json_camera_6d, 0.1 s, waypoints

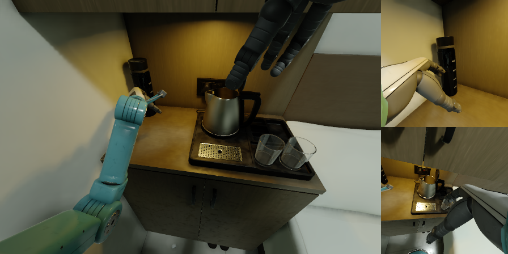R 81 -69 172, -29 66 69, 65 -39 65, 96, tips 15 -12 123, 21 106 124, 4 106 125. L -163 -100 586, 26 12 96, 68 68 -27, 92, tips 15 6 124, 21 -100 125, 4 -101 125. Camera 430, 0 -78 -63
{"right": {"position": [0.081, -0.069, 0.172], "rotation": [-0.699, -0.642, 0.315, 0.652, -0.392, 0.649], "gripper": 0.096, "thumb": [0.015, -0.012, 0.123], "index": [0.021, 0.106, 0.124], "middle": [0.004, 0.106, 0.125]}, "left": {"position": [-0.163, -0.100, 0.586], "rotation": [0.685, -0.723, -0.093, 0.681, 0.680, -0.272], "gripper": 0.092, "thumb": [0.015, 0.006, 0.124], "index": [0.021, -0.100, 0.125], "middle": [0.004, -0.101, 0.125]}}

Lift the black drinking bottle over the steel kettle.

{"right": {"position": [0.090, -0.066, 0.176], "rotation": [-0.551, -0.750, 0.366, 0.755, -0.262, 0.601], "gripper": 0.096, "thumb": [0.015, -0.012, 0.123], "index": [0.021, 0.106, 0.124], "middle": [0.004, 0.106, 0.125]}, "left": {"position": [-0.157, -0.105, 0.598], "rotation": [0.485, -0.858, -0.168, 0.853, 0.506, -0.123], "gripper": 0.091, "thumb": [0.015, 0.007, 0.124], "index": [0.021, -0.099, 0.126], "middle": [0.004, -0.100, 0.125]}}
